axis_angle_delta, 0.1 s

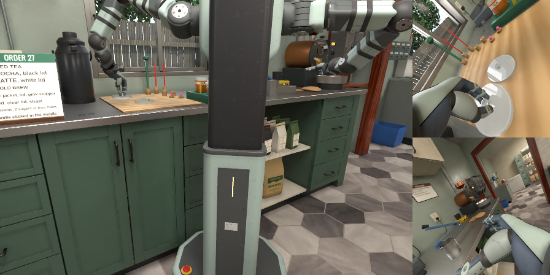R 416 -377 1092, 76 63 -18, 64 -77 0, 81, tips 13 -16 101, 18 94 102, 3 95 103, -11 95 99. L 251 567 971, 0 0 -100, -100 9 0, 10, tips 13 -26 104, 20 -49 106, 5 -50 105, -8 -34 49. Base. Camera -902 2 1131, 95 12 -30, 12 -99 1

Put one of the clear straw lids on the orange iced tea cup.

right position: 0.0 0.0 0.0; gripper: 8.0; thumb: 0.0 0.0 0.0; index: 0.0 0.1 -0.1; middle: 0.0 0.0 0.0; ring: 0.0 0.0 0.0
left position: 0.6 -0.8 1.4; gripper: 0.0; thumb: 0.1 -1.1 -0.3; index: -0.1 0.5 -0.2; middle: 0.0 0.5 -0.2; ring: 0.0 -0.1 -0.1
base: 0.0 0.0 0.0
